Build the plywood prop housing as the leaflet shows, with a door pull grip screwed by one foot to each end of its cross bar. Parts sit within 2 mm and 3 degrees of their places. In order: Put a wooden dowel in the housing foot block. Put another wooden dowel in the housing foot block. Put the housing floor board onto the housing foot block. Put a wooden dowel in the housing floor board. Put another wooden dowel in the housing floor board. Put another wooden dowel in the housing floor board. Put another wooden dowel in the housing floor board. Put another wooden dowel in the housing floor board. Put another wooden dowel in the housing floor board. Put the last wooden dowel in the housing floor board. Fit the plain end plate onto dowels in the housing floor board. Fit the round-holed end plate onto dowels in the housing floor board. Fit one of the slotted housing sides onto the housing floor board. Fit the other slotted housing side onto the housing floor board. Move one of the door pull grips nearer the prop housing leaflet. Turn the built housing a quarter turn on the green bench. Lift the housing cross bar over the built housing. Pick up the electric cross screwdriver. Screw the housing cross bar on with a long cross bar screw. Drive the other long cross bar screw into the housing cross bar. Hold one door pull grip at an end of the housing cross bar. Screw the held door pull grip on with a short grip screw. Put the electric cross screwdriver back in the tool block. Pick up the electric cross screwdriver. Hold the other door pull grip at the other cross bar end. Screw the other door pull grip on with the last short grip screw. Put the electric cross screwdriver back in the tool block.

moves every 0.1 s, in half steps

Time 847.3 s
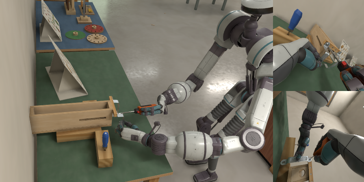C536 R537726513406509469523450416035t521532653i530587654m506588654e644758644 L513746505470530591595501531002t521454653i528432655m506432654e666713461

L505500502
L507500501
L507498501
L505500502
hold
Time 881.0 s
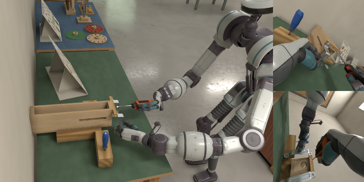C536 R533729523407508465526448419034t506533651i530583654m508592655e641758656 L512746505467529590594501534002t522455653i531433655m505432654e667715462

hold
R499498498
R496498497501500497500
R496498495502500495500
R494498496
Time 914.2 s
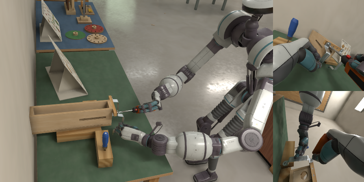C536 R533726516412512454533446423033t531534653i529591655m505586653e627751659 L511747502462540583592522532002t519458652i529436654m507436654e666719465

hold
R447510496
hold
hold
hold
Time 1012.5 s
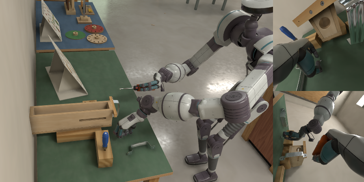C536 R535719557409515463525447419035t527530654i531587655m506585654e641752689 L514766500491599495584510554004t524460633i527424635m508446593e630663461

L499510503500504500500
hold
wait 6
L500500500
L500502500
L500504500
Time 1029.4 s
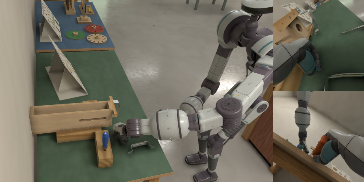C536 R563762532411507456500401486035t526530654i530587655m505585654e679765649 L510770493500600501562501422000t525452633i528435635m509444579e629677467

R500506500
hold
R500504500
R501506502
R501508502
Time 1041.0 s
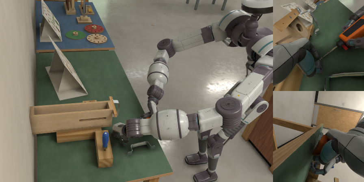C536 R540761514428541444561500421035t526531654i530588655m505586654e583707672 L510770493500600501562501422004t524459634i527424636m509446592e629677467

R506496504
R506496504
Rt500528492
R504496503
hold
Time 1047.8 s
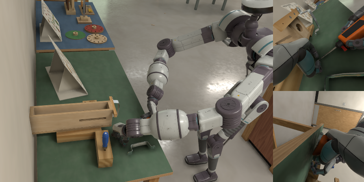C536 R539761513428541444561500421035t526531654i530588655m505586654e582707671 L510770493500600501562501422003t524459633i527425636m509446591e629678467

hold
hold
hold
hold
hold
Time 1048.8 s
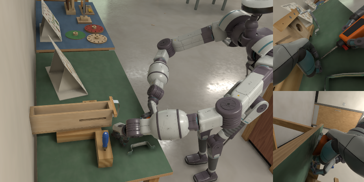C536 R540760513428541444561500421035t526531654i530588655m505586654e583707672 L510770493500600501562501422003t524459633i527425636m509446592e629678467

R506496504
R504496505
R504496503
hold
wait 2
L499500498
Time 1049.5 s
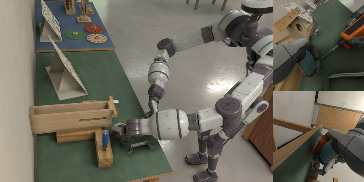C536 R541760514428541444561500421035t526531654i530588655m505586654e583707673 L510770493500600501562501422003t524459633i527425636m509446592e629678467

L498500496
hold
hold
Lt500498500i500502500
Lt500495500i500505500
hold
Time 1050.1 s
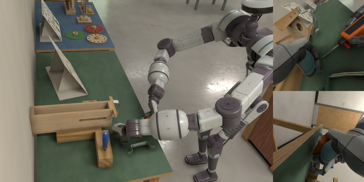C536 R541760514428541444561500421035t526531654i530588655m505586654e583707673 L510770492500600501562501422001t524457633i527427636m509446592e628678467

Lt501496500i501505500
L500502500t501497500i501505500
Lt500497500i500505500
Lt500497500i500504500
L500500500t500496500i500502500
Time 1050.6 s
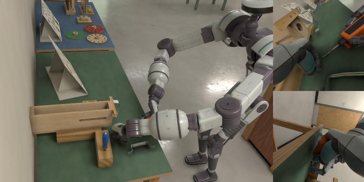C536 R541760514428541444561500421035t526531654i530588655m505586654e583707673 L510770492500600501562501422000t524452633i528434635m509446592e628678467

Lt500499499i500501499
Lt501496497i501505497m500500498
Lt501493495i502508495m500501496
Lt501493496i501507496
Lt501496498i501504498m500500496
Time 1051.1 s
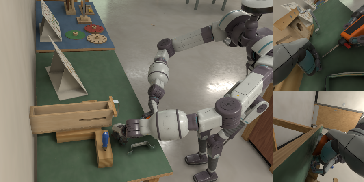C536 R541760514428541444561500421035t526531654i530588655m505586654e583707673 L510770492500600501562501422000t525452633i528434635m509446589e628678467

Lt500497498i500503498m500500496
Lm500500496
Lt500496498m500500496
R508496503 L500498500501500497500m500500496
R513494505 L503496501505500496500
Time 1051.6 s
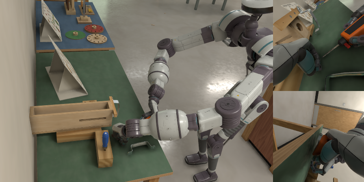C536 R541760514428541444561500421035t526531654i530588655m505586654e583708673 L510770492500600501562501422000t524452633i528434635m509446583e628678468

R513496505 L503496501505500493500m500500497
R508496503 L505498502508500489500
L504500503510500489500m500499498
L504502500510500489500
R502500499 L504502500508500489500
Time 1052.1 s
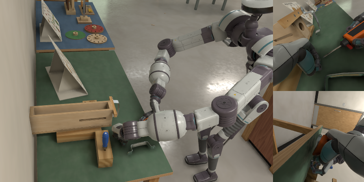C536 R543759515428541444561500421035t526531654i530588655m505586654e584709674 L511770493509599508562501422000t524452633i528434635m509445580e625680472

L504500500508500489500
L504500500506500490500
L504500503505500493500
hold
L500500500501500497500
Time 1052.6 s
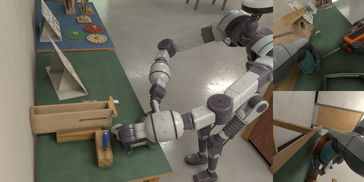C536 R543759515428541444561500421035t526531654i530588655m505586654e584709674 L512770493515598514562501422000t524452633i528434635m509445580e621681476

hold
hold
hold
hold
Li501504498m500499499
hold
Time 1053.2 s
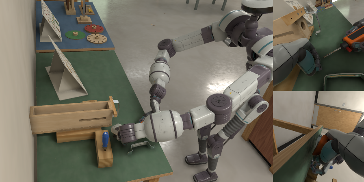C536 R543759515428541444561500421035t526531654i530588655m505586654e584709674 L512770493516598514562501422000t524452633i528434635m509445580e621681477

hold
hold
R497500499
R496500497
R494500496
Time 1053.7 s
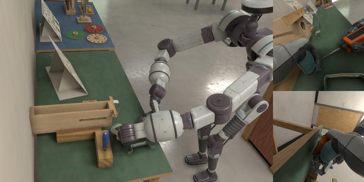C536 R542759514428541444561500421035t526531654i530588655m505586654e584708674 L512770493516598514562501422000t524452633i528434635m509444579e621681477

R496500495
R496500495
R496500497t502528492m501494499
hold
hold
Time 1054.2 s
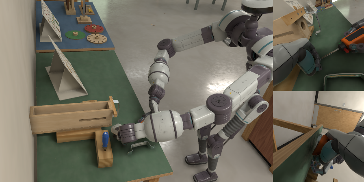C536 R541760514428541444561500421035t526531654i530588655m505586654e583708672 L512770493516598514562501422000t524452633i528434635m509444579e621681477

hold
R499498498
R496500497
R496500497
R496500497 Lt501495498i501505498
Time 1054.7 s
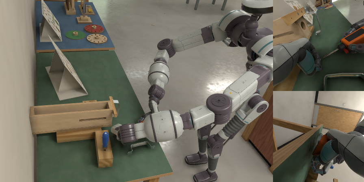C536 R541760513428541445561500421035t527531654i530588655m505586654e583708672 L512770493516598514562501422000t524452633i528434635m509444579e621681477

R496498495 Lt501496498i501504498
R496498495 Li500504498
R496500495
R496500495
R496500495
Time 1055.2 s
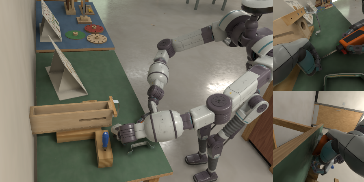C536 R540760512428541445561500421035t527531654i530588655m505586654e582707671 L512769493516598514562501422000t524452633i528434635m509444579e621681477

hold
R496500497 Lt501495498i501504498
Lt501494497i501505497
Lt501493497i501506497
Lt501492496i501507496
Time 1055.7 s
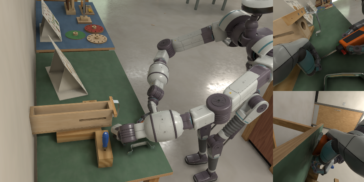C536 R539760512427541445561500421035t527531654i530588655m505585654e582707670 L512769493516598514562501422000t524452633i528434635m509444579e620681477

Rt499528491 Li501508496
Lt502491495i502509495
R500498500
R501498502
R501498502
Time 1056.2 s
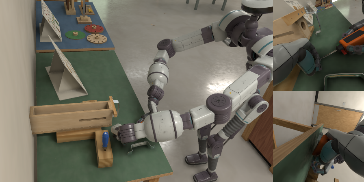C536 R540760512427541445561500420035t527531654i530588655m505586654e582707670 L512769493516598514562501422000t525452633i528435635m509444579e620681477

R504498503
hold
Lt501492496i501507496
Lt500495498i500504498
Lt500496498
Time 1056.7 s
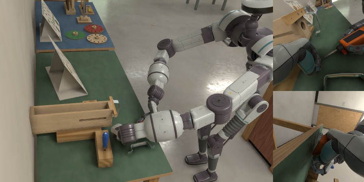C536 R540760512428541445561500421035t527531654i530588655m505586654e583707671 L512769493516598514562501422000t524452633i528435635m509444579e621681477

hold
R504496503500498500500 Lt501495498
R507496505 Lt501496498i501503498
R511494508 Lt501495498i501504498
R512494506 Lt501496498
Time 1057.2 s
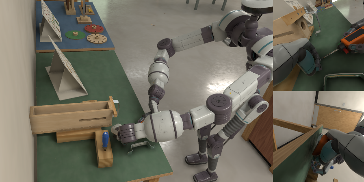C536 R541760513428541444561500421035t527531654i530588655m505586654e583707672 L512770493516598514562501422000t524452633i528435636m509444579e621681477

R509496505
R504498505
L502500499
hold
hold
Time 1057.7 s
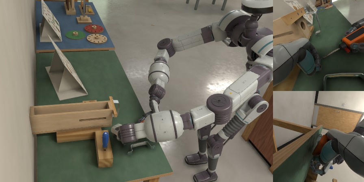C536 R542759514428541444561500421035t527531654i530588655m505586654e583707673 L512770493516598514562501422000t524452633i528435636m509444579e621681476

hold
L496498500496504506500
L491498500492508511500
L488498499491510513500
L488498499492510515500
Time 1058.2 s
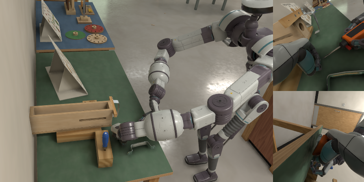C536 R542759514428541444561500421035t527531654i530588655m505586654e583707673 L510769493511599509559501419000t524452633i528435636m509444579e621680476

L490498498492510515500
L489498496490510516500
L488498497490510516500e506490488
L488498497490510516500
L488498499492510515500
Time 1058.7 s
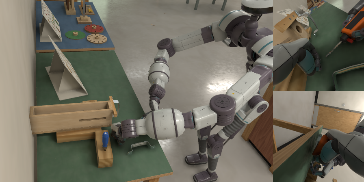C536 R542759514428541444561500421035t527531654i530588655m505586654e583707673 L507769492497600500551502414000t524452633i528435636m509444579e623679473

L490498498492510515500
Rt500528492m501493498 L490498498490512516500
L490498498492510515500
L492498497494508512500
L495500498496504506500
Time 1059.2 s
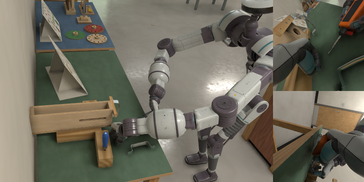C536 R542759514428541444561500421035t527531654i530588655m506586654e583707673 L503769491484598494542501409000t525452633i528435636m509444579e625679471

L496500500497502504500
hold
hold
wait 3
L500502500
L500504500
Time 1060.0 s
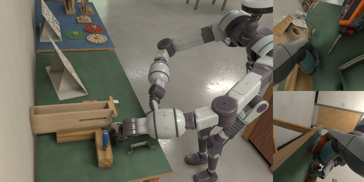C536 R542759514428541444561500421035t527531654i530588655m506586654e583707673 L503769491483598493542501409000t525452633i528435636m509444579e625680471

L500506500
L502504499
L500500500
L500500500t501495498i501505497
hold
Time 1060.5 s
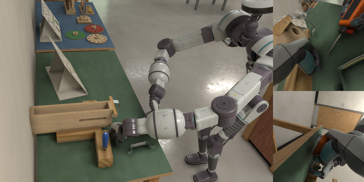C536 R542759514428541444561500421035t527531654i530588655m506586654e583707673 L503769491483598493542501409000t525452633i528435636m509444579e625680471

hold
hold
hold
Lt500496498i500504498
Lt500499499i500501499
L500498500t500501500i500499500
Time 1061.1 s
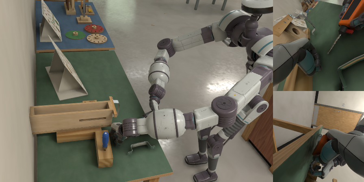C536 R542759514428541444561500421035t527531654i530588655m506586654e583707673 L503769491483598493542501409000t524452633i528435635m509444579e625680471

hold
Lt500501500i500499500
Lt500504500i499494500m500501506
Lt500507500i499491500m500502509
Lt500506500i499492500m500502509
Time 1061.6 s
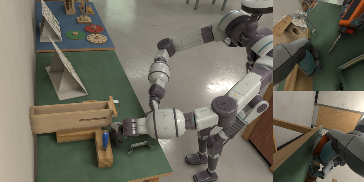C536 R542759514428541444561500421035t527531654i530588655m506586654e583707673 L503769491483598493542501409001t524458633i527427635m509446586e625680471

Lt500503500m500500507
Lm500500505
Lm500499504
hold
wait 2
L503498501
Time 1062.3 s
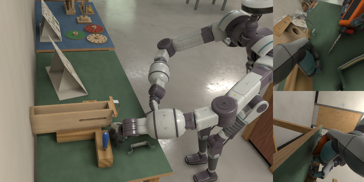C536 R542759514428541444561500421035t527531654i530588655m506586654e583707673 L503769491483598493542501409004t524459633i527425635m509445592e625680471

L503486501
L500474500
L500468500
L500474500
L500482500
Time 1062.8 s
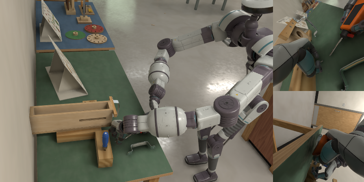C536 R542759514428541444561500421035t527531654i530588655m506586654e583707673 L503764491483598493542501409004t524459633i527425635m509445592e626677469

L500492500
hold
hold
L501478497t500498500i500502500
L503456492t500495500i500504500
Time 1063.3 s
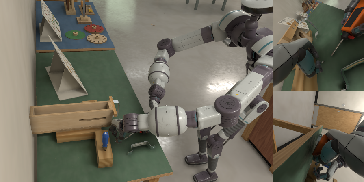C536 R542760514428541444561500421035t527531654i530588655m506586654e583708673 L503760491483598493542501409002t524458633i527426635m509445592e627676468

L503438488t500497499i500502499e509464478
L504438489t499500500i500501500e508462480
L493442490502490499500t500501500
L483458493503478496500t500498499i500504499m500500499
L479486493503470496500t501493497i501507497m500501496
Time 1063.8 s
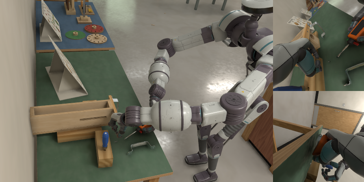C536 R542759514428541444561500421035t527531654i530588655m506586654e583707673 L502748487485599493550501414000t524456632i527430635m509445592e628669464

L471494494503466496500t501491496i502509496
L469498495505464496500t501492497i501507497m500500496
Rt501528492i499482496m499493497 L471500494505462496500t499503503i499496503m500500503
L472500493503462496500i499495503m500500505e486482509
L472500493503464496500m500500504e486478511
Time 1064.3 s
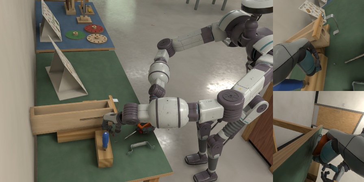C536 R542759514428541444561500421035t527531654i530588655m505585654e583708673 L494748486491599492575501434000t524453633i527430635m509446592e626666466

L472498491503464496500
L474504492503466496500
L478504495502472499500
L482502495500480500500
L492508497500488500500
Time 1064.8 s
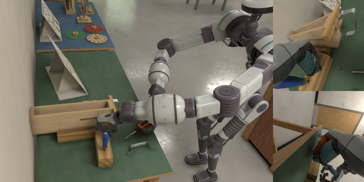C536 R542759514428541444561500421035t527531654i530588655m505585654e583707673 L489748484496600493589501455000t524454634i527429636m509446592e622663469

L497512499500494500500
L500514500
hold
L500502500
hold
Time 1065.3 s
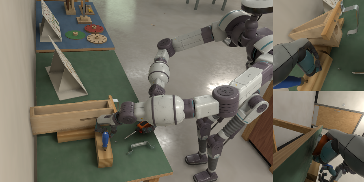C536 R542759514428541444561500421035t527531654i530588655m505585654e583707673 L489750484496600493590501456000t524454634i527429636m509446592e621664470

hold
hold
hold
Rt500528492m501493498
hold
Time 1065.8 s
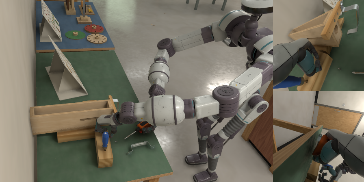C536 R542759514428541444561500421035t527531654i530588655m505585654e583707673 L489750484496600493590501456000t524454634i527429636m509446592e621664470

L500502500
L500504500
L500506500
L500506500
L500506500
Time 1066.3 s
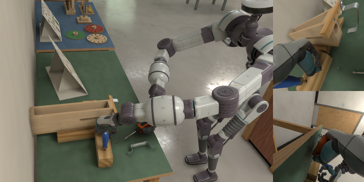C536 R542759514428541444561500421035t527531654i530588655m505586654e583707673 L488752484496600493590501456000t524454634i527429636m509446592e621664470

L501506502
L501506502
L500506500
L500506500
L502508499
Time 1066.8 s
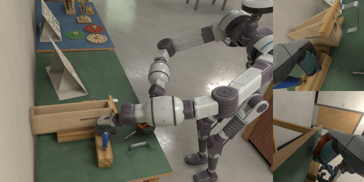C536 R542759514428541444561500421035t527531654i530588655m505586654e583707673 L488753484496600493590501456000t524454634i527430635m509446592e621665471

L502510499
L500500500
Li499499501
hold
Li499498501
hold
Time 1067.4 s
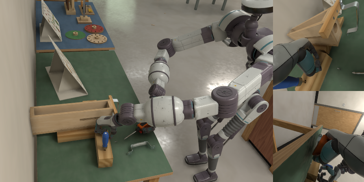C536 R542759514428541444561500421035t527531654i530588655m505586654e583707673 L488753484496600493590501456000t524454634i527430635m509446592e621665471

hold
R499500489500506500500 L502500499
R498502481498512501500
R501506475496516502500
R499504476496518502500
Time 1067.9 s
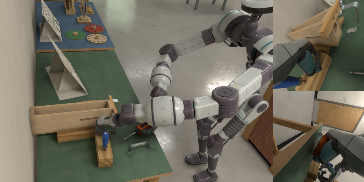C536 R541760510423540449555499416035t527531654i530588655m505586654e589716670 L489752484496600493590501456000t524455634i527429635m509446592e621665471

R499504474496518502500
R497502475496518502500
R497504475496518502500t499528492
R499504479496518502500
R500502482498516501500
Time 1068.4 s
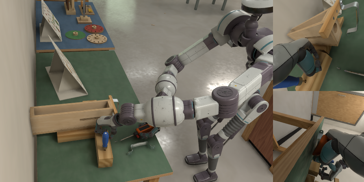C536 R540761505416538461541497409035t526531654i530588655m505586654e602733660 L489752484496600493590501456000t524454634i527429635m509446592e621665471

R500502487498512501500 L500502500i500500501
hold
R503500496
hold
R501498497
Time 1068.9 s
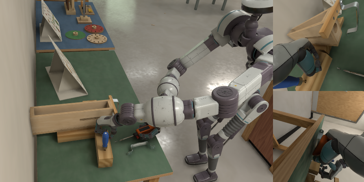C536 R540761504415537464538497408035t526531654i530588655m505586654e607737656 L488752484496600493590501456000t524454634i527429636m509446592e621665471

R500500500500502500500
hold
hold
hold
R496500497
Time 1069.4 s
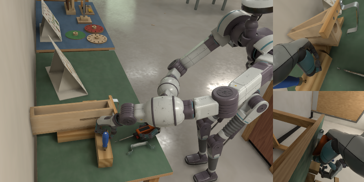C536 R540761504414537464537497407035t526531654i530588655m505586654e608738656 L488752484496600493590501456000t524454634i527429636m509446592e621665471

R494500496
R494498496
R494498496 Li499500500
R494498496
R492500497
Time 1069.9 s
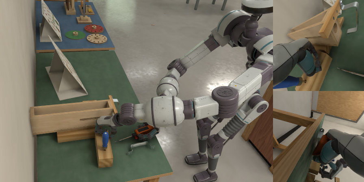C536 R538761503414537464537497407035t526531654i530588655m505586654e607737655 L488752484496600493590501456000t524454634i527429636m509446592e621665471

R495500498
R495498498
R495498498
R495498498
R495500498
